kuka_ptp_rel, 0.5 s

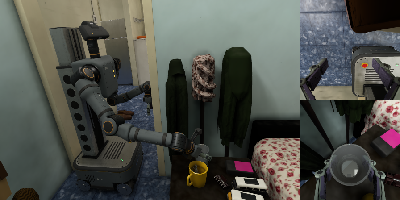R joints 34 21 54 59 -66 113, 680 -287 478, 52 51 -69, 70 -71 1, 65. L joints -16 0 131 0 -115 0, 322 217 470, 0 0 -100, 0 -100 0, 106. Torso joints 363. Camera 583 -977 1060, -19 91 -37, 98 17 -10

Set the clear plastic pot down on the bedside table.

R: PTP_REL {A1 -0.04, A2 -0.04, A3 0.10, A4 -0.04, A5 -0.08, A6 0.09}
R: GRIP(105.4)
